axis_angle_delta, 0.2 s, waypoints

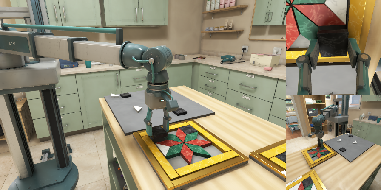R 655 536 54, 0 0 -100, 0 -100 0, 48. Base. Camera 1094 316 346, -88 34 -33, 37 93 -3

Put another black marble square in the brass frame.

position: -0.1 0.0 -0.6; gripper: 4.0
base: 0.0 0.0 0.0
